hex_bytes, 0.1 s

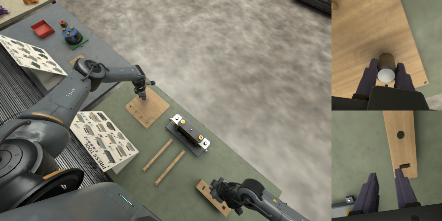R 258 807 -120, 0 100 0, -69 0 -72, 29. L -166 891 460, 0 100 0, -19 0 98, 31. Base. Camera 939, 0 93 36, 100 0 0

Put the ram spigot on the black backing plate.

800800800800800800B027AD7837B6805804773FFF800800800
